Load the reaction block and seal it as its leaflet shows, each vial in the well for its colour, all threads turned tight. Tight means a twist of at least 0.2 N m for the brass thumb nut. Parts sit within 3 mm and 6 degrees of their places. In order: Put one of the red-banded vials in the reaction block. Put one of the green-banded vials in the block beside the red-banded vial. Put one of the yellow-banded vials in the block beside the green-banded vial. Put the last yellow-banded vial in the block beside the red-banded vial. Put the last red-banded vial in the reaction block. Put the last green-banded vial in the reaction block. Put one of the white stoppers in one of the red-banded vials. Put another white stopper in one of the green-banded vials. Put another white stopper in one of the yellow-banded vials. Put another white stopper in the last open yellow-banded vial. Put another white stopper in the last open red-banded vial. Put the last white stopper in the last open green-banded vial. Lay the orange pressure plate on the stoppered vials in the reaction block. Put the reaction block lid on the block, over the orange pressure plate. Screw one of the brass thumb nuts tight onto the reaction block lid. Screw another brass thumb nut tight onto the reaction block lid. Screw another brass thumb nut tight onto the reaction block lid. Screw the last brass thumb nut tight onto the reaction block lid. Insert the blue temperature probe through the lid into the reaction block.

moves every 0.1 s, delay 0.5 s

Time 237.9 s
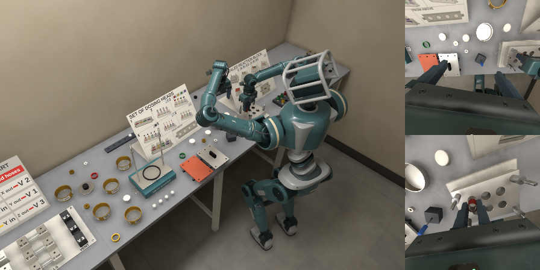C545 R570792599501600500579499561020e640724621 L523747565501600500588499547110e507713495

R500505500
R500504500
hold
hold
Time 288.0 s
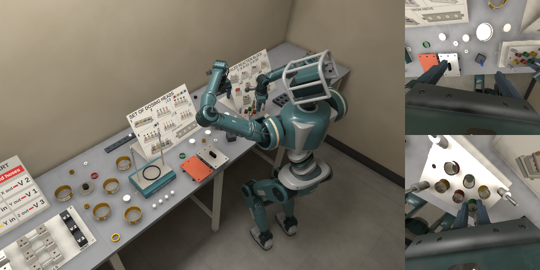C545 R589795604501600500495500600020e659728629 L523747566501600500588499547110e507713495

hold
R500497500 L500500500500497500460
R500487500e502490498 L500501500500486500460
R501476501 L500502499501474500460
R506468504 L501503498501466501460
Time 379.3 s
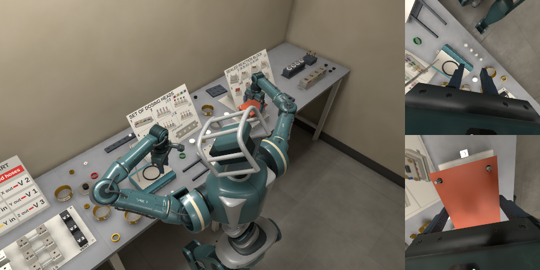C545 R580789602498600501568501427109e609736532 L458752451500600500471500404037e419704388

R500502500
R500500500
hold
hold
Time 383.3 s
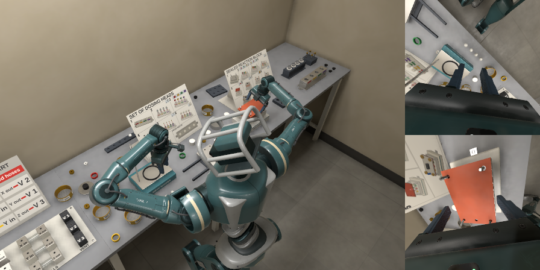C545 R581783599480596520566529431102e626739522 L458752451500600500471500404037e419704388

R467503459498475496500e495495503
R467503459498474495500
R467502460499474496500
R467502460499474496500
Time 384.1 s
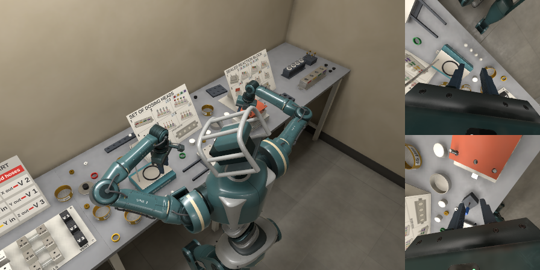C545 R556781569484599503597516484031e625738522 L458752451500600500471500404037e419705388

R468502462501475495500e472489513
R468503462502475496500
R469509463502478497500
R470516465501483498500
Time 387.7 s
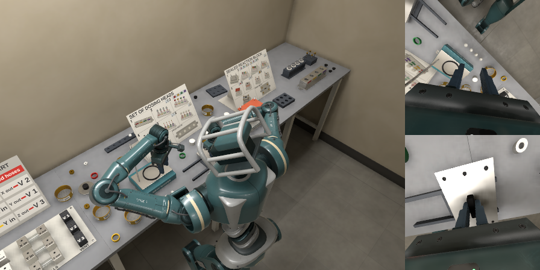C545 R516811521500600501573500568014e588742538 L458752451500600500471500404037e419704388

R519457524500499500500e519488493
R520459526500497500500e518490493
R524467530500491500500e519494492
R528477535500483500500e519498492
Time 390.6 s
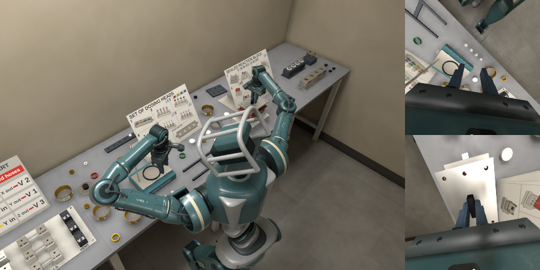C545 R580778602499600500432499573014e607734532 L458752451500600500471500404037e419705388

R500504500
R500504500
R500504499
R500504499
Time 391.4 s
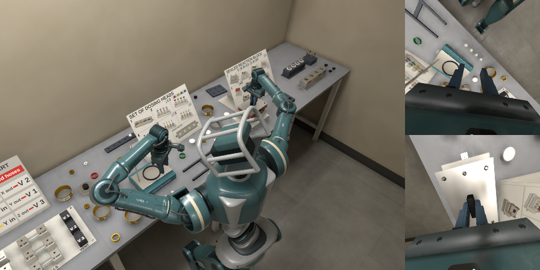C545 R579782602499600500432499573014e608736532 L458752451500600500471500404037e419705388

hold
R500499500
hold
hold
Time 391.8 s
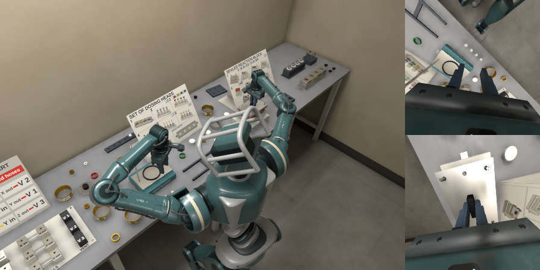C545 R579785602499600500432499573014e608737532 L458752451500600500471500404037e419705388

R500499500500500500500
hold
hold
R500500500500500500512
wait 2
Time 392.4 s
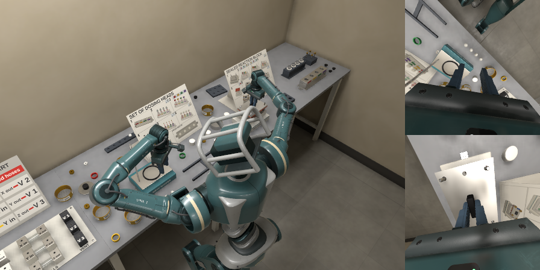C545 R579785602500600500432500573014e608737532 L458752451500600500471500404037e419705388

hold
R500493500
R500481499
R493478495500496500511
R482483489500488500500
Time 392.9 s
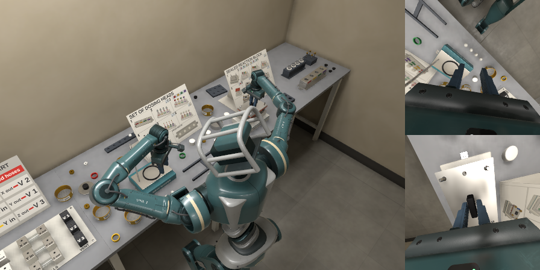C545 R579785602500600500432500573024e608737532 L458752451500600500471500404037e419705388

R470491482500479500500
R461496476500473500500
R457499473500470500500
R455500473500469500500e493497503
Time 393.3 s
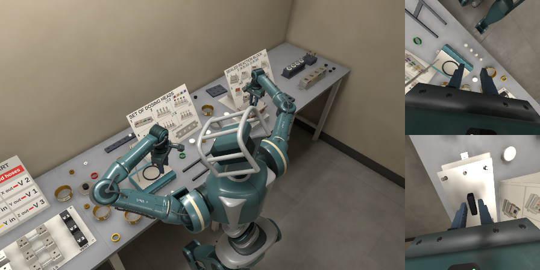C545 R579781602500600500432500573026e607736532 L458752451500600500471500404037e419705388

R455501473500469500500e490497504
R454500472500469500500e486497505
R455500473499469500500e483498505
R455499473499469500500e481498505
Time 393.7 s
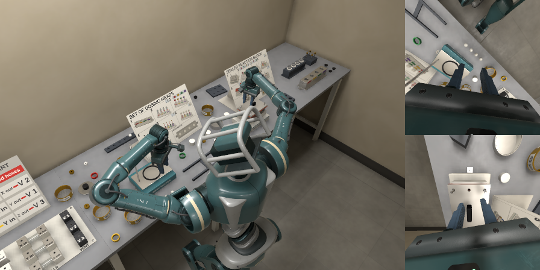C545 R567776594500600500414500551037e608735532 L458752451500600500471500404037e419705388

R455501473500470500500e478498506
R455504473500471500500e475499506
R457511474500475501500e477502505
R462522477500483501500
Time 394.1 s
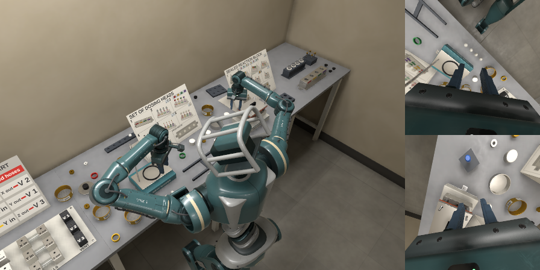C545 R548777582500600500400500506037e604734534 L458752451500600500471500404037e419704388

R468533480500491500500
R472539483499496500500
R474542484
R476540486
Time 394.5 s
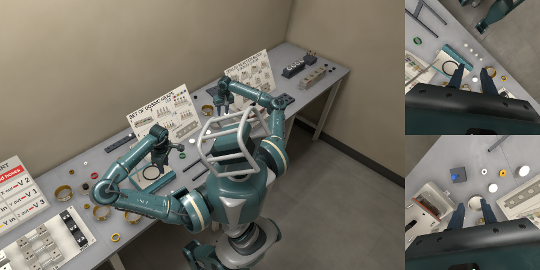C545 R528777570501600500408501461037e594733536 L458752451500600500471500404037e419704388

R479535488e483512500
R485525491
R492514495
R497506498
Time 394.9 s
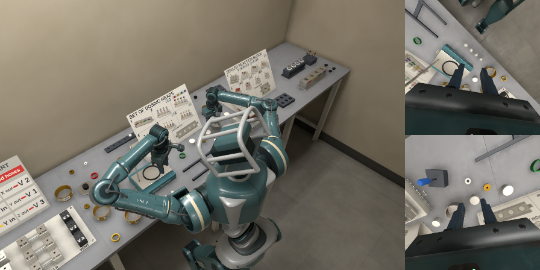C545 R513790561501600500416500445037e585738538 L458752451500600500471500404037e419705388

hold
hold
R500507499501504500500
R500515499501508500500
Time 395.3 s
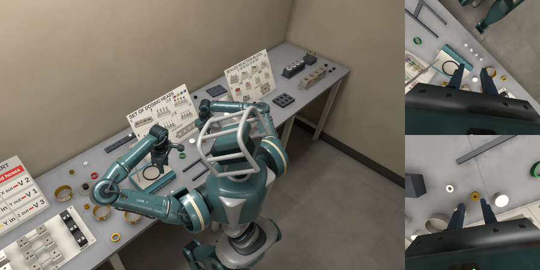C545 R504805555500600499416500445037e577744538 L458752451500600500471500404037e419704388

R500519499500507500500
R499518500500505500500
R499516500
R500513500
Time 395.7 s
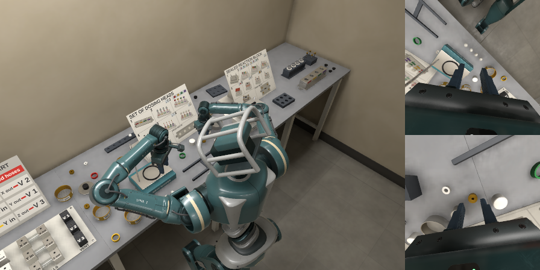C545 R504807555500600500416500445037e577745538 L458752451500600500471500404037e419704388

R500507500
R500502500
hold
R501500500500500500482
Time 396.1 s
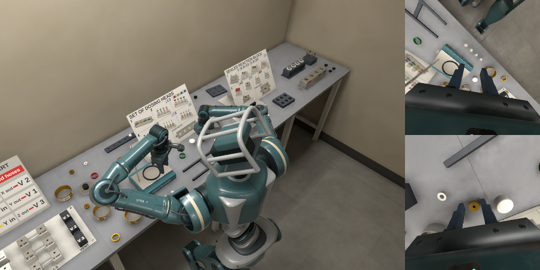C545 R503814555500600500411500454037e576748538 L458752451500600500471500404037e419705388

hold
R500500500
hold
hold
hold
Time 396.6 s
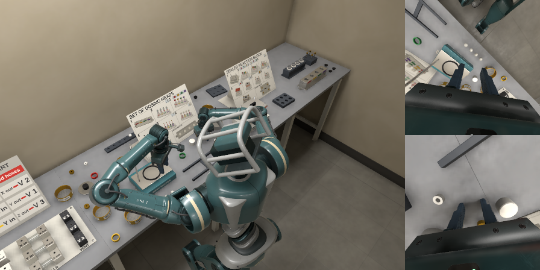C545 R503817555500600500411500454037e576750538 L458752451500600500471500404037e419704388

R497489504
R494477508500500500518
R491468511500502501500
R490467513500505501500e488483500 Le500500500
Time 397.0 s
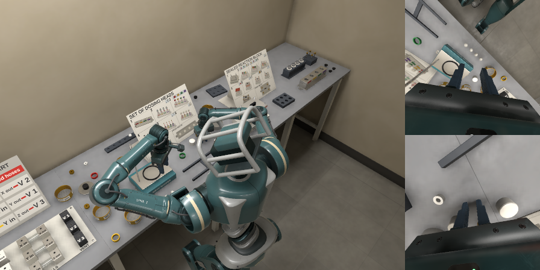C545 R503817555500600500411500454019e576750538 L458752451500600500471500404037e419704388

R490477513500510500500
R491489512500515500500
R491499511500517500500
R491503512500517500500
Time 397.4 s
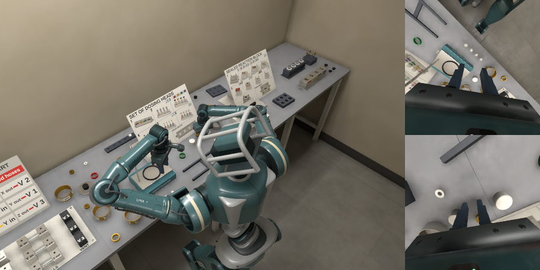C545 R502811557500600500411500455026e575748538 L458752451500600500471500404037e419704388

R492509511500511500500
R493512510500506500500
R496508506500503500500
hold
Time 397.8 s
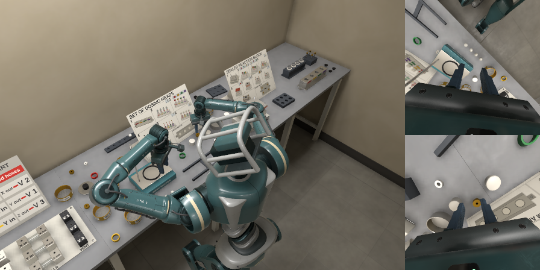C545 R497802562500600500404500471037e569743538 L458752451500600500471500404037e419704388

R500500500
hold
R500501500500499500500
R500508500500496500500
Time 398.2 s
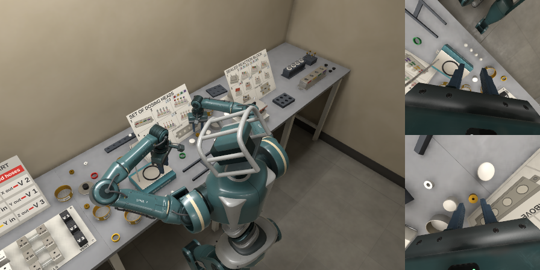C545 R494806567500600500401500485037e563745537 L458752451500600500471500404037e419704388

R500515500500493500500
R499518500500493500500
R499517501501496500500
R500516500500498500500
R500513500500499500500
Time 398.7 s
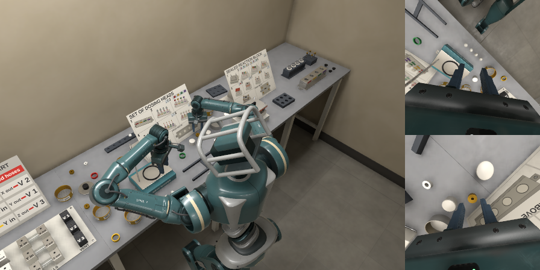C545 R494806567500600500401500485037e563745537 L458752451500600500471500404037e419704388

R500507500
hold
R500500500
R500500500500500500482
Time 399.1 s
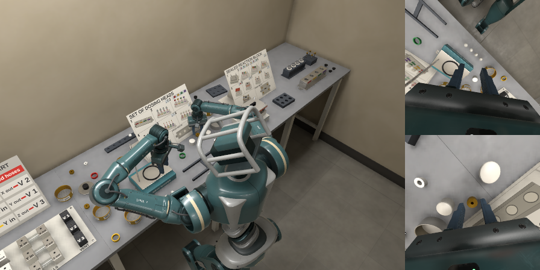C545 R494813567500600500403500477037e562749536 L458752451500600500471500404037e419704388

hold
hold
hold
hold
hold
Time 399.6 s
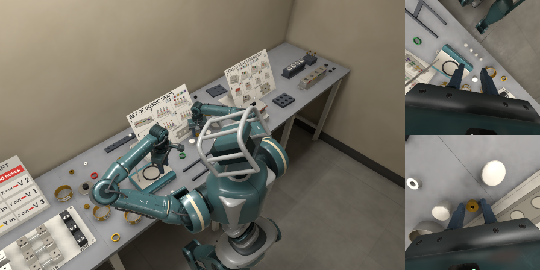C545 R494817567500600500403500476037e562751536 L458752451500600500471500404037e419704388

R500500500500500500493
R500500500500500500504
hold
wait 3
R502488500
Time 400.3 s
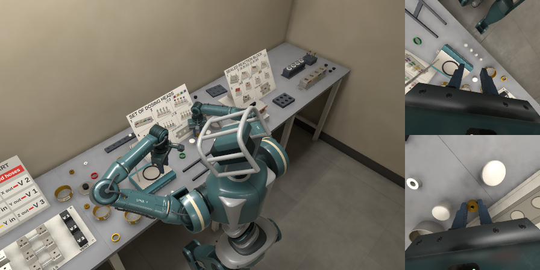C545 R494817567500600500403500476024e562751536 L458752451500600500471500404037e419704388

R506475501e508485503
R515465502e519481504
R524461504e527480505
R528458505e528479503
R530459505
R534464505500501500500
R539468506500503500500
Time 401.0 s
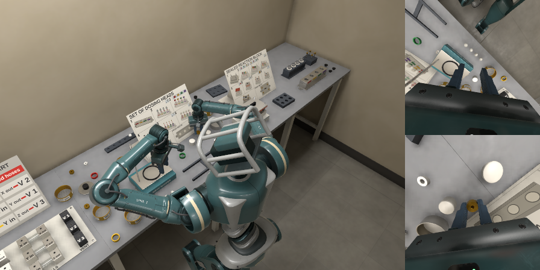C545 R496810567500600501403500476024e563748537 L458752451500600500471500404037e419705388

R544478507499504500500
R547486508499505500500
R550490509500506500500
R550492508500507499500e537498491
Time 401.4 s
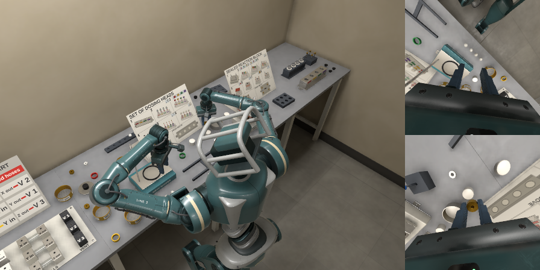C545 R508792570500600501403500476024e575739538 L458752451500600500471500404037e419705388

R550492508499507499500e535496489
R550492508499506500500
R550492509500506500500
R549492509500506499500
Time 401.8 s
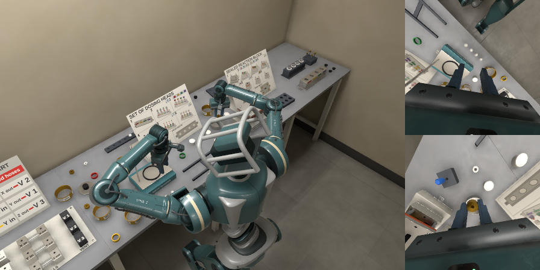C545 R528783573499600500401499483024e592737537 L458752451500600500471500404037e419705388

R548493508500506499500
R544493507500506500500
R535494506500505500500
R523496504
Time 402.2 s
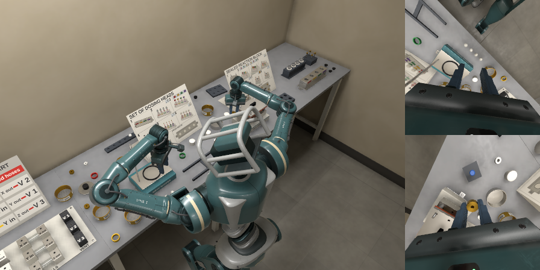C545 R550780577499600500400499493024e608736532 L458752451500600500471500404037e419705388

R511498502
R503499501500501500500
R500500500
hold
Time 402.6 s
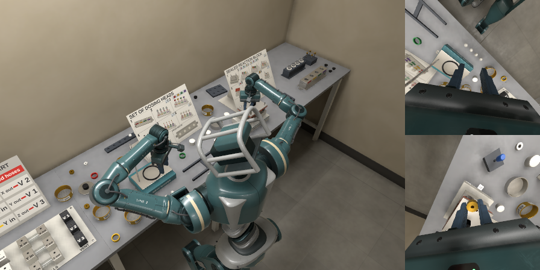C545 R570777580499600500400499502024e619737527 L458752451500600500471500404037e419705388

R500501500
R500505503
R500508506500500499500
R500509505
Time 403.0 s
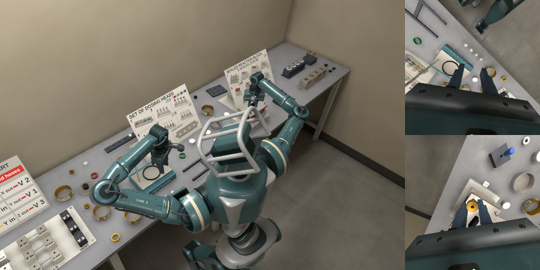C545 R574776581500600500400500504024e622738525 L458752451500600500471500404037e419705388

R500508503
R500505501
hold
hold
hold
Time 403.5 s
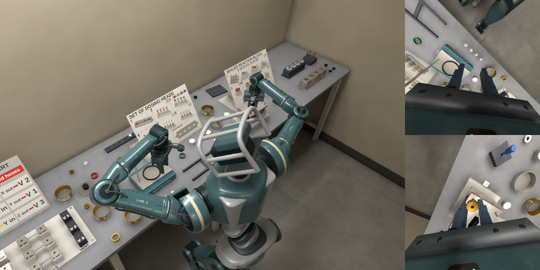C545 R574778582500600500400500504024e621738525 L458752451500600500471500404037e419705388

R500500500
R500502500
R500504500
R500506500
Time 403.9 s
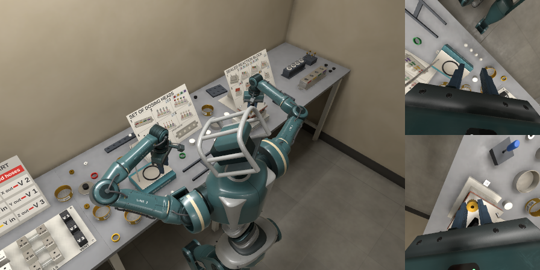C545 R574780583500600500400500504024e621739526 L458752451500600500471500404037e419705388

R500506500
R500506500
R500506500
R500506500
R500504500
R500500500
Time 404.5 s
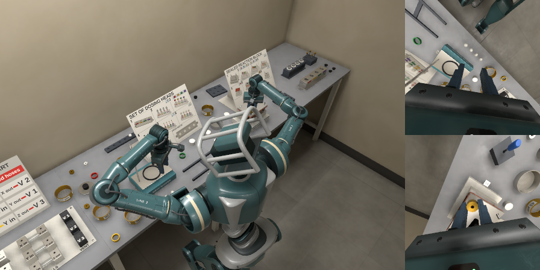C545 R574782583500600500400500504024e621739525 L458752451500600500471500404037e419705388

hold
hold
hold
hold
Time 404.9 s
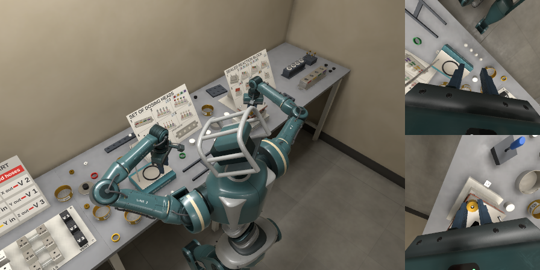C545 R574784583500600500400500504024e622740525 L458752451500600500471500404037e419705388

hold
R499500500500524501500
R499500500500548501500
R499500499500557500500
R499500499500557500500
R499500500500558501500
R499500500500557501500e500498500
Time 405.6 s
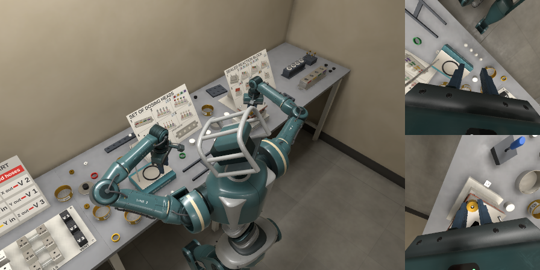C545 R574784583500600500400500508024e622740525 L458752451500600500471500404037e419705388

R499500500500557501500
R499500500500558501500
R499500500500558501500
R499500500500558501500e500497499
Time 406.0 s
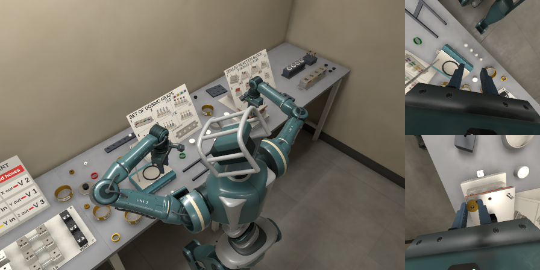C545 R575784583500600500441500581024e622740525 L458752451500600500471500404037e419705388

R499500500500557501500
R499500500500557501500
R499500500500558501500
R499500500500558501500
